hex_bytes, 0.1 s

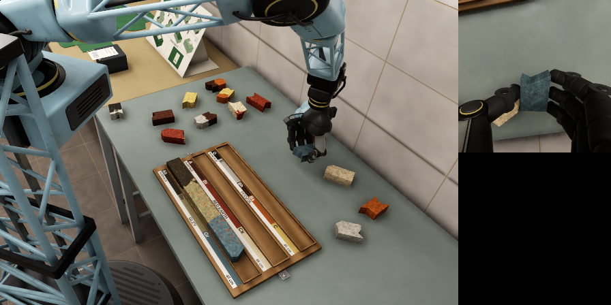R 275 802 873, 0 100 1, -33 -1 94, 39, tips 0 -32 175, 30 30 178, 0 30 178, -30 30 178. Base. Camera 889, 3 69 73, 100 -4 0

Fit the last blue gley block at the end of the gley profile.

8D270A7F97FB803913D7C800800800800800800800800800800800800800800800
